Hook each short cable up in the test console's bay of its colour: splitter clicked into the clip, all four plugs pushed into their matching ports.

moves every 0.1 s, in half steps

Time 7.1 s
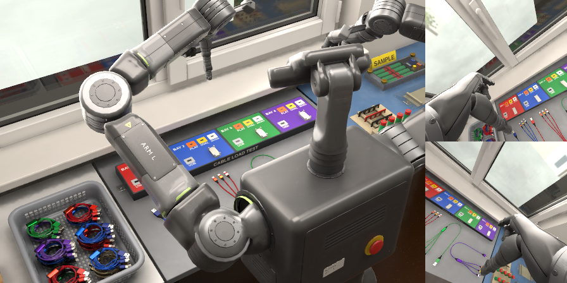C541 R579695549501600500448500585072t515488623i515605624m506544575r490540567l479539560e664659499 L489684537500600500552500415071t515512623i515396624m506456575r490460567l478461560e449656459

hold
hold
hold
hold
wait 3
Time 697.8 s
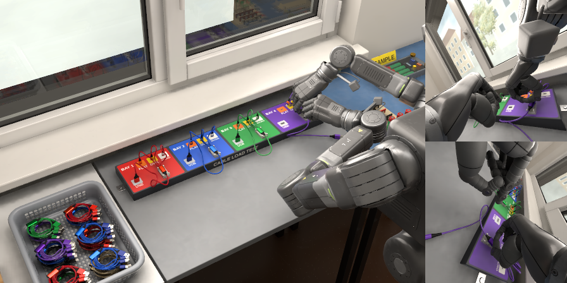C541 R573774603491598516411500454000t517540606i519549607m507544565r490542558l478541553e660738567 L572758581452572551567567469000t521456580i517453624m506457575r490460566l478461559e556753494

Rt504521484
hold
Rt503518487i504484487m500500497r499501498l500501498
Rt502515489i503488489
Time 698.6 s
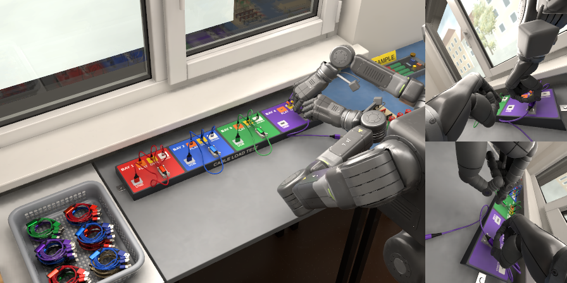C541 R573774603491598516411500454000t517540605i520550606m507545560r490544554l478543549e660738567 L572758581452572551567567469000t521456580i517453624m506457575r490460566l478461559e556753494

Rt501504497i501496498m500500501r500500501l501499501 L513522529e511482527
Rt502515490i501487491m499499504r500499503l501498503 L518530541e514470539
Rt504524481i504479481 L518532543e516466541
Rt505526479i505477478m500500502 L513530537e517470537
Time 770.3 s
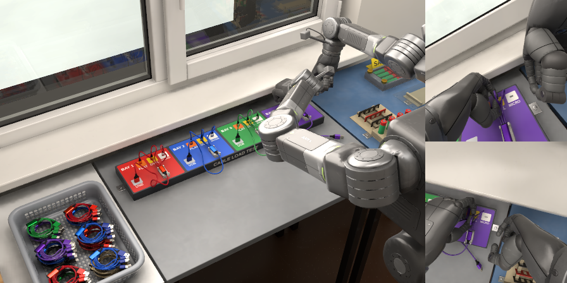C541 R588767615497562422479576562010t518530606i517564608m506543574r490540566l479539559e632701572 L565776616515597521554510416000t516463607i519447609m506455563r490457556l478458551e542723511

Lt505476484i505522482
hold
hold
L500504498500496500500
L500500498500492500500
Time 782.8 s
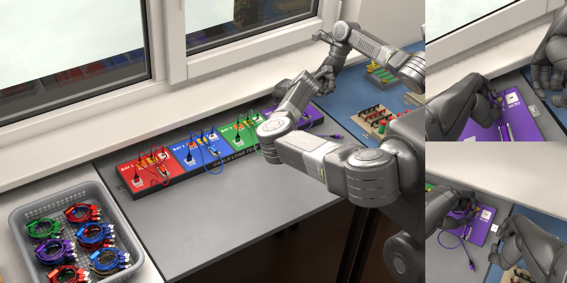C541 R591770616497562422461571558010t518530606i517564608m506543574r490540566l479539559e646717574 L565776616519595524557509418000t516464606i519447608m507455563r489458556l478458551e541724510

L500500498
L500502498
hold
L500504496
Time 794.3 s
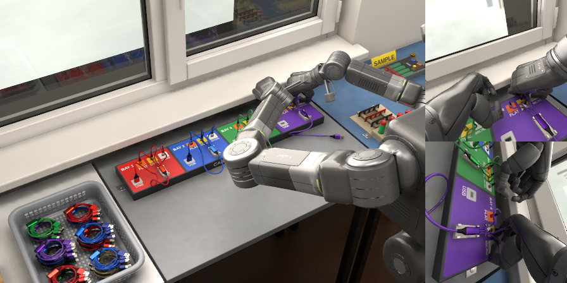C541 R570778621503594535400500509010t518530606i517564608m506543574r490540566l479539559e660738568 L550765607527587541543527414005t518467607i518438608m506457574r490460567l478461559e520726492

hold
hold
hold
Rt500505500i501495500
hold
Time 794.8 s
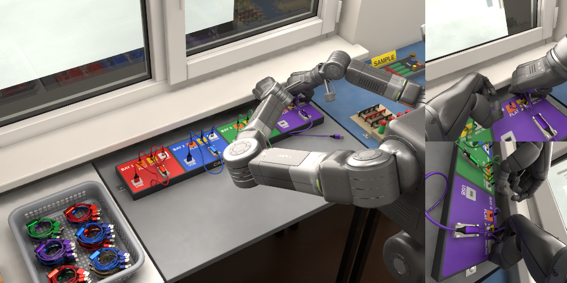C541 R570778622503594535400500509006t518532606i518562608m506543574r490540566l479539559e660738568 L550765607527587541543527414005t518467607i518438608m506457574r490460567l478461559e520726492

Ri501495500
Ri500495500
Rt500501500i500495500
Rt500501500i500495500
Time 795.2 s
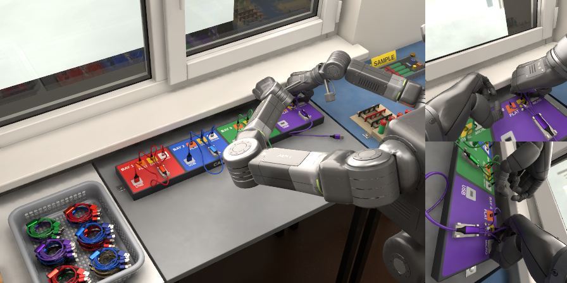C541 R570778622503594535400500509000t518535606i518556608m507543574r490540566l479539559e660738568 L550765607527587541543527414005t518467607i518438608m506457574r490460567l478461559e520726492

Rt500502500i501495499
Rt500503500i501495499
Rt500504500i501495499
Ri501496499
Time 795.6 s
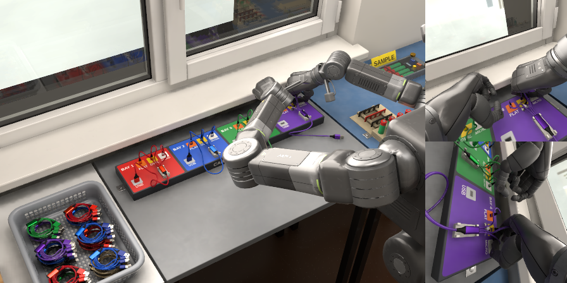C541 R570778622503594535400500509000t518538607i520551608m507543574r490540566l479539559e660738568 L550765607527587541543527414005t518467607i518438608m506457574r490460567l478461559e520726492

Rt500504500i500496499
Rt500505500
hold
Rt500506499
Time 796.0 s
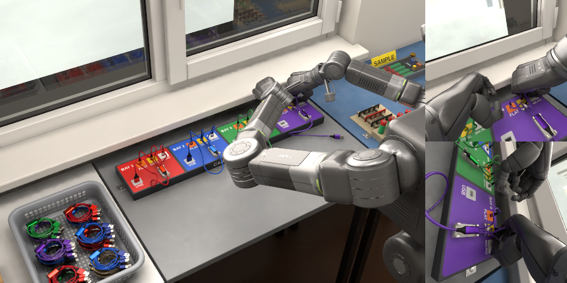C541 R570778622503594535400500509000t517540608i519550608m507543574r490540566l479539559e660738568 L550765607527587541543527414005t518467607i518438608m506457574r490460567l478461559e520726492

Rt500506499
Rt500507498
R502496500500502500500t501503498i501498498
R506494501500506500500t501504497i501496497m500500498r500500498l500500499
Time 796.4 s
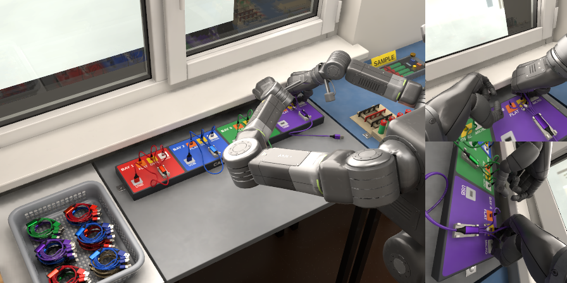C541 R570778622503594535401500510000t517541608i519551609m507543574r490540566l479539559e660738568 L550765607527587541543527414005t518467607i518438608m506457574r490460567l478461559e520726492

R510494503500510500500m500500497r500500497l500500497
R514494501500510500500t501504497m500500497
R514490501500510500500m500500497r500500497
R514488503500510500500m500500497l501501498
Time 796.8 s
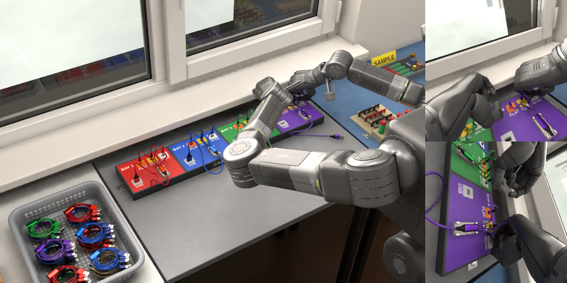C541 R573777622506594535402500518000t517541607i519551608m507544570r490540563l478539556e662739568 L550765607527587541543527414005t518467607i518438608m506457574r490460567l478461559e520726492

R512486503502510500500r500501498
R512486503500510498500
R510482501r500501499
R504480500500498500500
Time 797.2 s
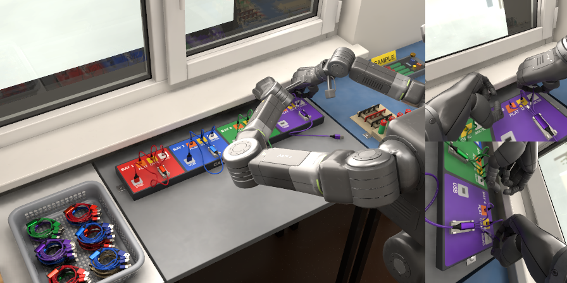C541 R575774623508594534403500523000t517541607i519551608m507543568r490541561l479540555e663739568 L550765607527587541543527414005t518467607i518438608m506457574r490460567l478461559e520726492

R502478496502492500500
R500476496500490500500
R500482498500492500500
R500490500
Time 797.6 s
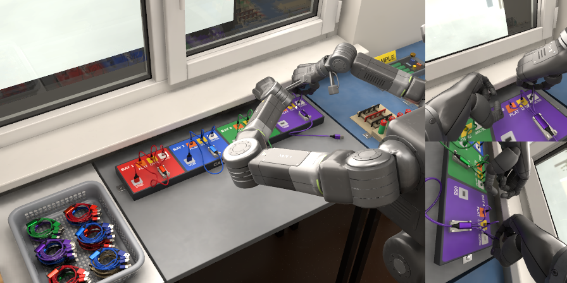C541 R574771622506593535401500517000t517541607i519551608m507543568r490541561l479540555e664737569 L550765607527587541543527414005t518467607i518438608m506457574r490460567l478461559e520725492

hold
hold
R500492500500498500500
R500488500500496500500
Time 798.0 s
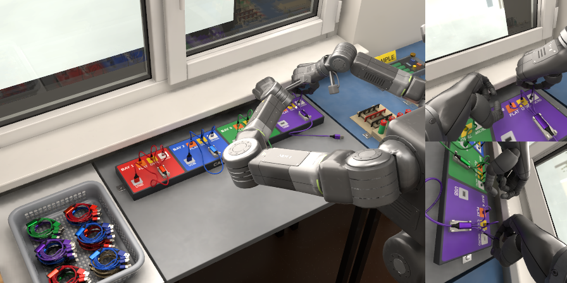C541 R574770622506593535401500516000t518541607i519551608m507543568r490541561l479540555e664737569 L550765607527587541543527414005t518467607i518438608m506457574r490460567l478461559e520726492

R500486500500494502500
R500486502500494502500
R500484502500494500500
R498484502500494500500
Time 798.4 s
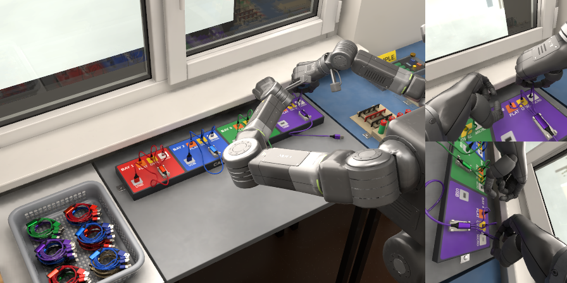C541 R574768622504593535401500511000t518541607i519551608m507543568r490541561l479540555e664736570 L550765607527587541543527414005t518467607i518438608m506457574r490460567l478461559e520726492

R498484500500494500500
R498482500500494502500
R500484502500496502500
hold
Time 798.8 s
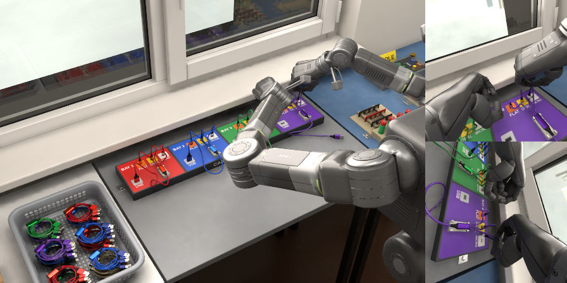C541 R573767622503593536400500508000t518541607i519551608m507543568r490541561l479540555e664735570 L550765607527587541543527414005t518467607i518438608m506457574r490460567l478461559e520725492

hold
hold
R502492498
R503494494
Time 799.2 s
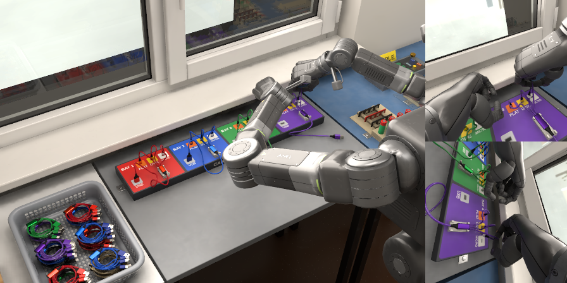C541 R573767621503593536400500508000t518541607i519551608m507543568r490541561l479540555e664735570 L550765607527587541543527414005t518467607i518438608m506457574r490460567l478461559e520725492

R505492491502500500500
R505490493504500500500
R503490492504500500500
R501490494504500500500
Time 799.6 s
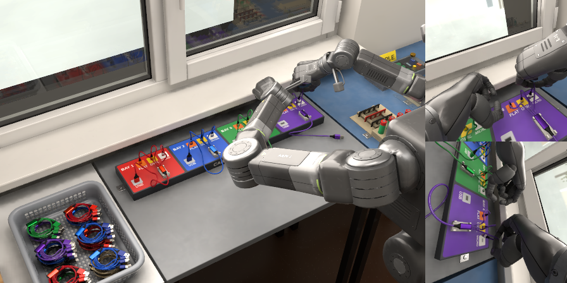C541 R574766620503592538400500508000t517541607i519551608m507543568r490541561l479540555e665736570 L550765607527587541543527414005t518467607i518438608m506457574r490460567l478461559e520725492

R502492496
R502494498
hold
hold
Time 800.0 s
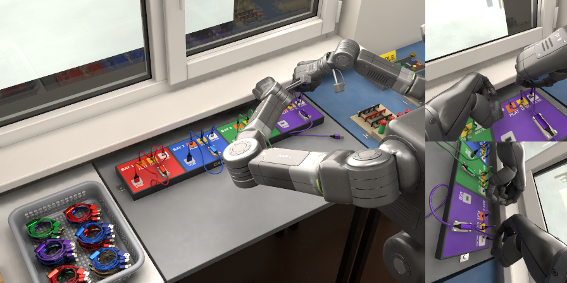C541 R574766620503592539400500508000t517541607i519551608m507543568r490541561l479540555e666736570 L550765607527587541543527414005t518467607i518438608m506457574r490460567l478461559e520726492

R502494500500488502500
R504496498500476502500
R508496499500470500500
R508496499500468500500
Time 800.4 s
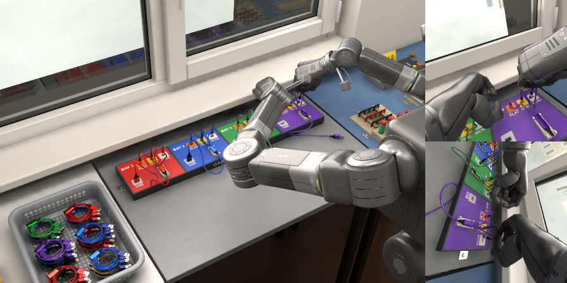C541 R575766620497592539400500491000t517541607i519551608m507543568r490541561l479540555e667735571 L550765607527587541543527414005t518467607i518438608m506457574r490460567l478461559e520726492

R506496499500468500500
R506496499500468500500
R506496497498468500500
R506496497498470500500
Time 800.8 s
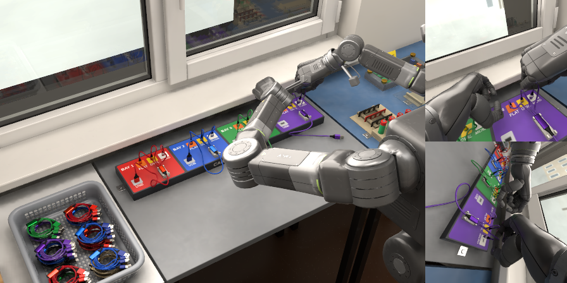C541 R575766619488592537405500469000t518541607i519551608m507543568r490541561l479540555e668733572 L550765607527587541543527414005t518467607i518438608m506457574r490460567l478461559e520726492

R506494499500480502500
R504494500
hold
hold
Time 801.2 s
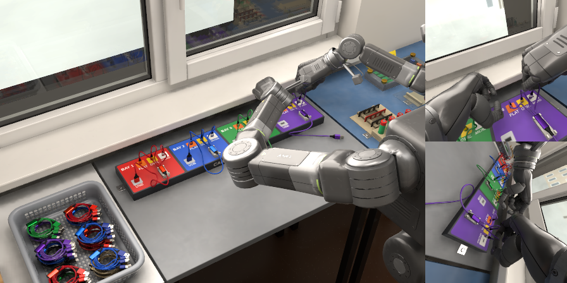C541 R575766619485592537407500463000t518541607i519551608m507543568r490541561l479540555e668733572 L550765607527587541543527414005t518467607i518438608m506457574r490460567l478461559e520726492

hold
R500500498
R500502498
R498502496496506502500
R496500496494510505500
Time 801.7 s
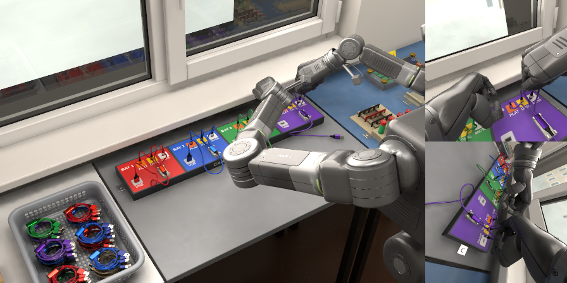C541 R575767619485592536406499465000t517541607i519551608m507543568r490541561l479540555e668733572 L550765607527587541543527414005t518467607i518438608m506457574r490460567l478461559e520725492

R494498497495514507500
R494498497495514509500e506504497
R494498497495514509500
R496498496495514507500
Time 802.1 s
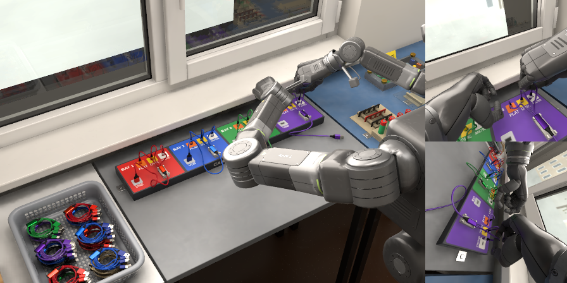C541 R573766619484593534404492475000t517541607i519551608m507543568r490541561l479540555e669734571 L550765607527587541543527414005t518467607i518438608m506457574r490460567l478461559e520725492

R498498496496508504500
R500496498498504502500
hold
hold
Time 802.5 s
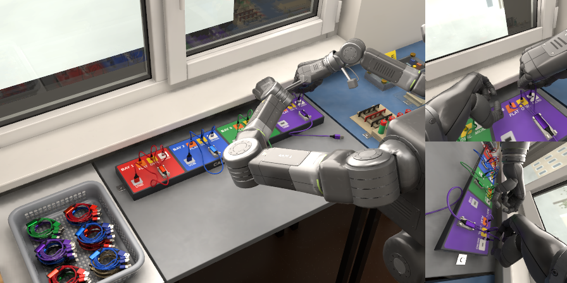C541 R573766619483593533403490479000t517541607i519551608m507543568r490541561l479540555e669735571 L550765607527587541543527414005t518467607i518438608m506457574r490460567l478461559e520725492

hold
R500498498
hold
Rt501503498i501497498
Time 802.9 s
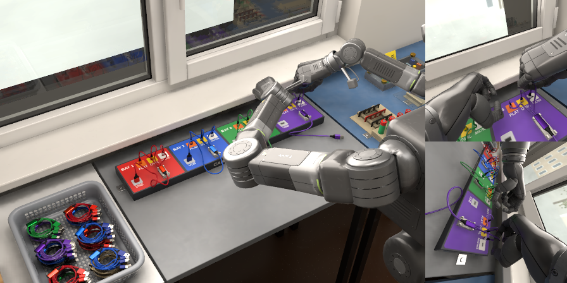C541 R573767619483593533403490479000t517541607i519551608m507543568r490541561l479540555e669735571 L550765607527587541543527414005t518467607i518438608m506457574r490460567l478461559e520725492

Rt501498499i500503499m500500502r500500502l500500502
Rt501493500i499509500m500500505r500498503l500500503
Rt500491501i498511500m500500506r500498503
Rt500493500r500499503
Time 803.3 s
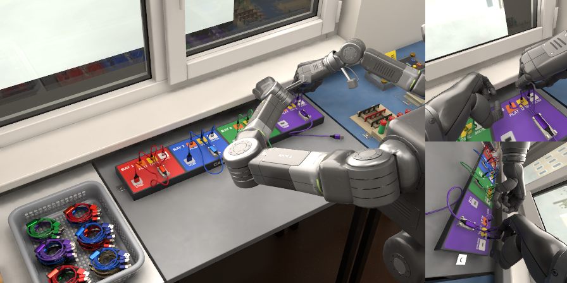C541 R573767619483593533403490479001t518535607i519559608m507543573r490540564l479540557e669735571 L550765607527587541543527414005t518467607i518438608m506457574r490460567l478461559e520725492

Rl500499501
hold
Rt500499500r500501501l500499501
hold
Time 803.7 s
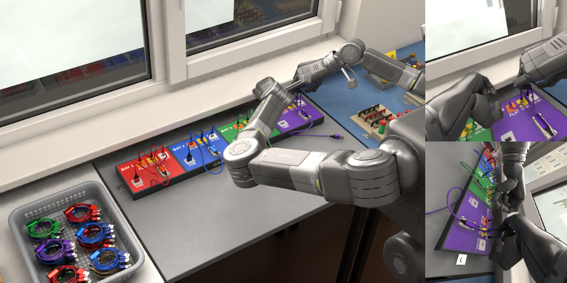C541 R573767619483593533403490479006t518532606i518563608m507543575r490540566l479539559e669735571 L550765607527587541543527414005t518467607i518438608m506457574r490460567l478461559e520725492

Rl500500501
hold
hold
R502496498
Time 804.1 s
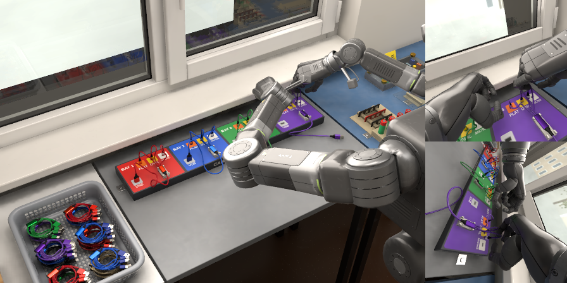C541 R573767619483593533403490479007t518531607i518563608m507543575r490540566l478539559e669735571 L550765607527587541543527414005t518467607i518438608m506457574r490460567l478461559e520725492

R502494498
hold
hold
R500496498
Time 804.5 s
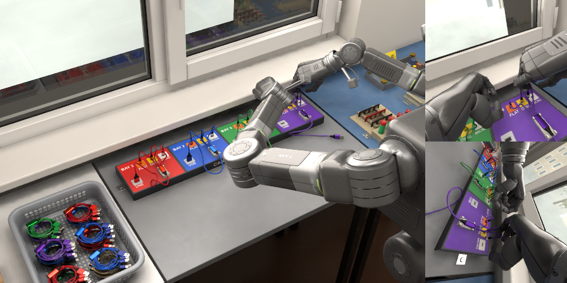C541 R573766619483593533403490479007t518531607i518563608m507543575r490540566l478539559e669735571 L550765607527587541543527414005t518467607i518438608m506457574r490460567l478461559e520725492

hold
hold
hold
hold
R502496500
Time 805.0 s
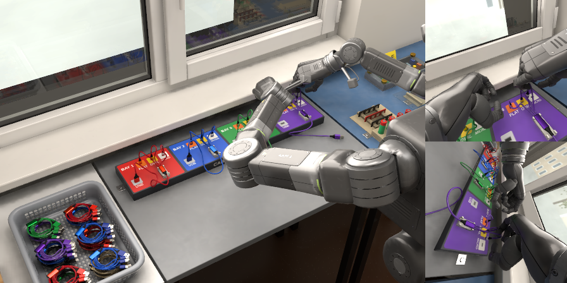C541 R573766619483593533403490479007t518531607i518563608m507543575r490540566l478539559e669735571 L550765607527587541543527414005t518467607i518438608m506457574r490460567l478461559e520725492

R506498499
R510498501
R512498499
R508500499499500506500
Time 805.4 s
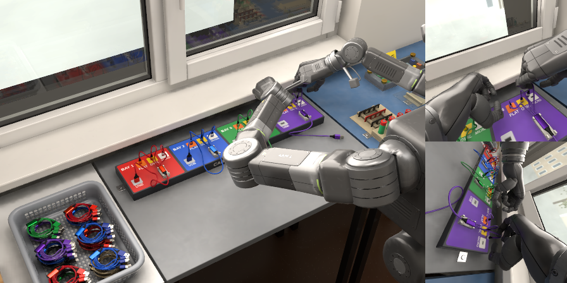C541 R575766619483593533403490479007t518531607i518563608m507543575r490540566l478539559e670735571 L550765607527587541543527414005t518467607i518438608m506457574r490460567l478461559e520725492

R504506498496500516500
R502510498494500525500
R502510498494500527500
R500508498496500522500
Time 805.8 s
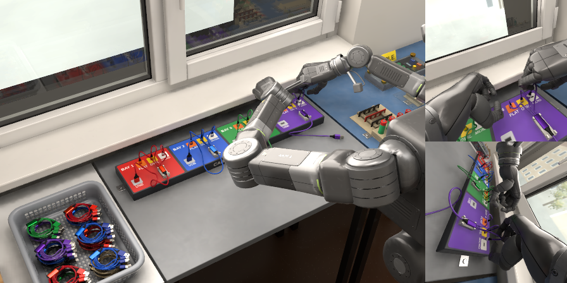C541 R574768619470591530405475479007t518531607i518563608m507543575r490540566l478539559e674740568 L550765607527587541543527414005t518467607i518438608m506457574r490460567l478461559e520725492

R496504496497500512500
R489498495
R487494495
R492492497m499500500
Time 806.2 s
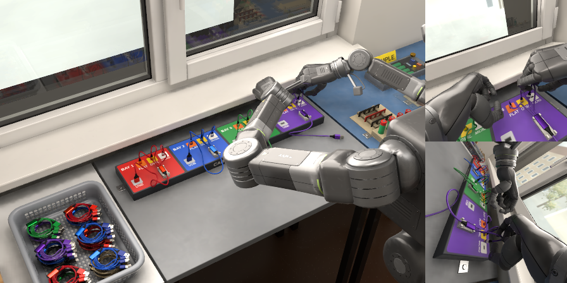C541 R573768619465589529407469480007t518531607i518563608m507543575r490540566l478539559e673741567 L550765607527587541543527414005t518467607i518438608m506457574r490460567l478461559e520725492

R496488496
R498486496
R498486496
R498486498
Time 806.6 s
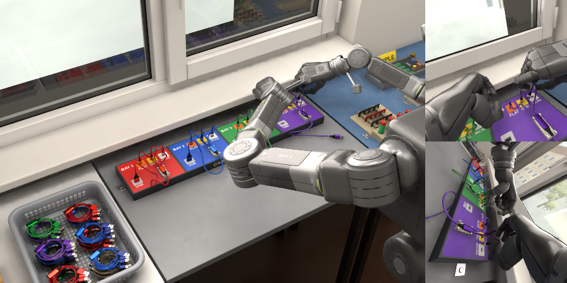C541 R572766618465589529407470480007t518531607i518563608m506543575r490540566l478539559e673740567 L550765607527587541543527414005t518467607i518438608m506457574r490460567l478461559e520725492

R500484498
R500484498
R500484498
R500488498
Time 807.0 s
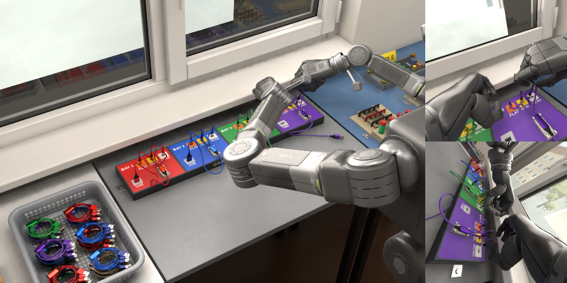C541 R572764618465589529407470480007t518531607i518563608m506543575r490540566l478539559e673740568 L550765607527587541543527414005t518467607i518438608m506457574r490460567l478461559e520725492

hold
hold
R506484501492510501500t500501500i500499500
R511472505482520500500
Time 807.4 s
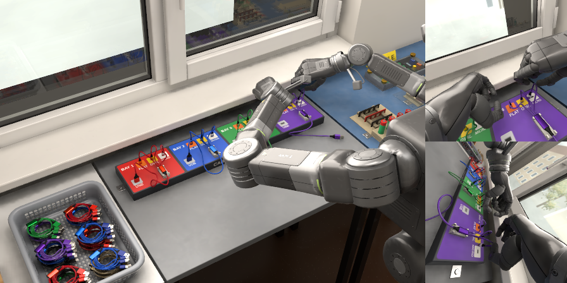C541 R572762618465590528406469483007t518531607i518563608m506543575r490540566l478539559e673739568 L550765607527587541543527414005t518467607i518438608m506457574r490460567l478461559e520725492

R515474509470534497500
R517486508459546496500
R517494508455552496500
R515498509454552500500
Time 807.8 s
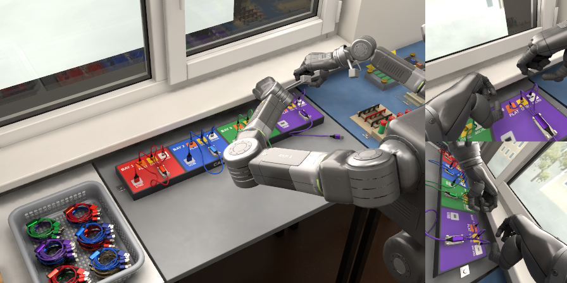C541 R576759620473596512406471519006t518532607i518562608m506543574r490540566l478539559e674738569 L550765607527587541543527414005t518467607i518438608m506457574r490460567l478461559e520725492

R515502509454552504500
R515504509455552508500
R515506507455552514500
R513508507457552518500
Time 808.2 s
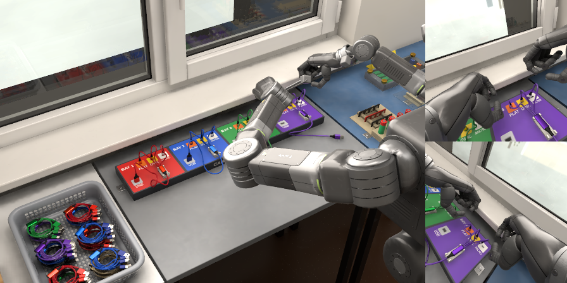C541 R578760621468594491423479560006t518532607i518562608m506543574r490540566l478539559e674741567 L550765607527587541543527414005t518467607i518438608m506457574r490460567l478461559e520725492

R511514507460552522500
R509514507462550524500
R509514505466546523500
R508510503474540519500
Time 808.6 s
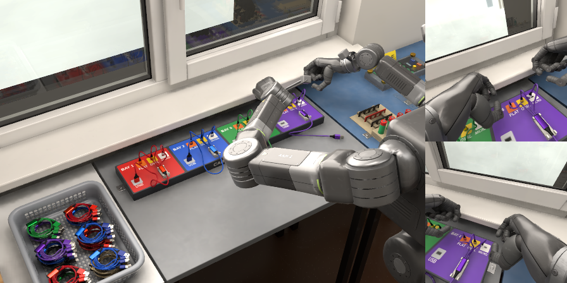C541 R580763623448583481452489587006t518532607i518562608m506543574r490540566l478539559e675747561 L550765607527587541543527414005t518467607i518438608m506457574r490460567l478461559e520725492

R504504500485524511500
hold
hold
R491518493502504502500
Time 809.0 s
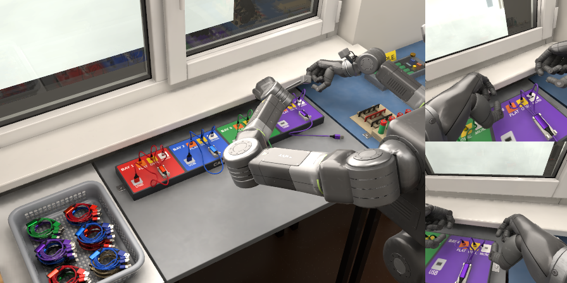C541 R580764623442579482462493592006t518532607i518562608m506543574r490540566l478539559e675750559 L550765607527587541543527414005t518467607i518438608m506457574r490460567l478461559e520725492

R481536486507508505500
R474548480509508507500
R470542481509508505500
R472532483504506504500
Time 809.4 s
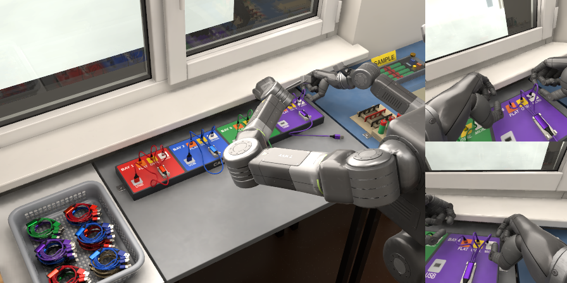C541 R575773620438578489467487594006t518532607i518562608m506543574r490540566l478539559e672755553 L550765607527587541543527414005t518467607i518438608m506457574r490460567l478461559e520725492

R473518486
R475510490
R477506492
R487504493
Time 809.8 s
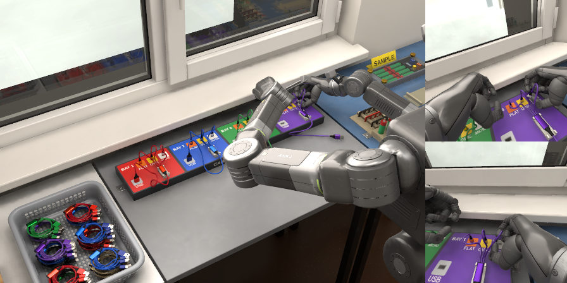C541 R570776619437577490469487594006t518532607i518562608m506543574r490540566l478539559e668757551 L550765607527587541543527414005t518467607i518438608m506457574r490460567l478461559e520725492

hold
R502498498
hold
hold
R502496498t500504500i501495500
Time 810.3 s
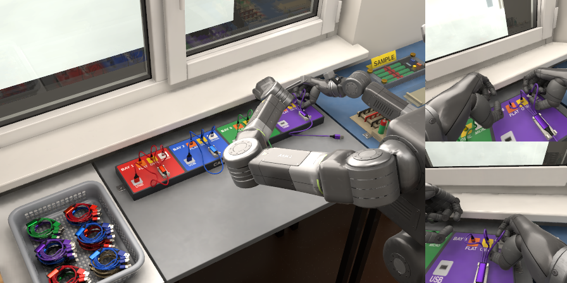C541 R569776618437577490469486594006t518532607i518562608m506543574r490540566l478539559e667757551 L550765607527587541543527414005t518467607i518438608m506457574r490460567l478461559e520725492

R504496500
Ri501495500
Rt500502500i500495500
Rt500502500i500495500
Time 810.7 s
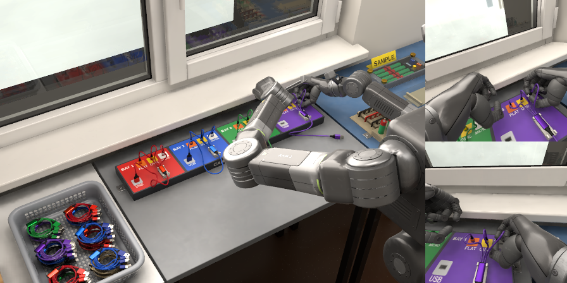C541 R570776618437577490469486594000t518536607i519556609m506543574r490540566l478539559e668757551 L550765607527587541543527414005t518467607i518438608m506457574r490460567l478461559e520725492

Rt500500499i500497500
Rt500500498i500498498m500500499r500500499
Rt501503497i501496496m501500497r500500497l501500498
Rt501505497i501494496
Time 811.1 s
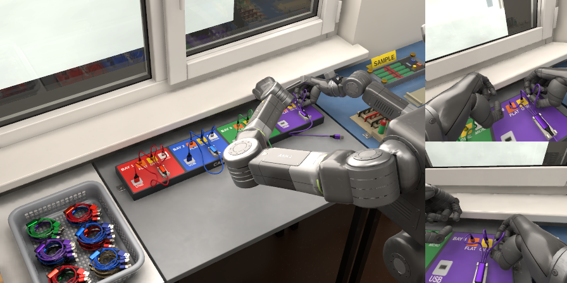C541 R570776618437577490469486594000t518536605i519554607m506543572r490540565l479539558e668757551 L550765607527587541543527414005t518467607i518438608m506457574r490460567l478461559e520725492

Ri501495497m500500497r500500497l501500497
Rt501506498i501495498m500500497r500500497
Rm500500497l501500498
Rm500500497r500500497l500500498
